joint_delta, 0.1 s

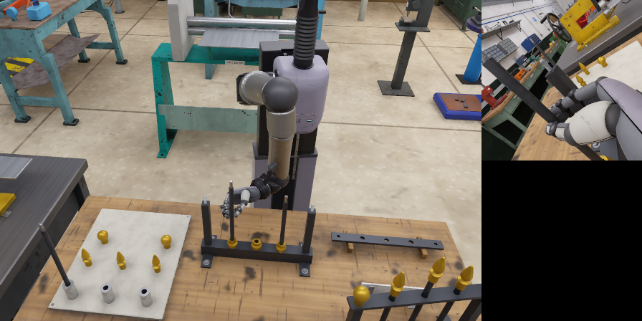R joints 120 -8 9 130 64 94 102, 442 -244 153, 96 -27 0, -27 -96 -10, 7, tips 10 32 105, 18 52 106, 3 53 106, -8 34 55. Torso joints 828. Base. Camera 1177 -276 906, -79 6 -61, 7 100 0

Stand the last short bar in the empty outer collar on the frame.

R448495491467498508516493t501511496i500494498m500494498r500500500
